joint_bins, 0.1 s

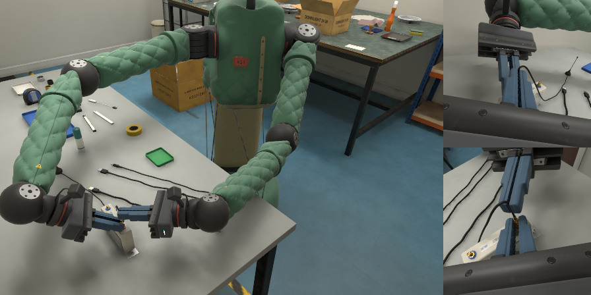R joints 92 47 -102 53 -28 91 -101, 938 -444 90, -18 80 -57, 98 22 0, 7. L joints 63 -17 -33 42 -78 62 -75, 937 -426 126, -10 -99 -5, -99 10 0, 2. Torso joints 527. Camera 1477 -250 689, -82 8 -57, 8 100 2

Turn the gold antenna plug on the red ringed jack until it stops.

131 140 127 149 124 95 151 0 128 128 128 127 128 128 127 7 128
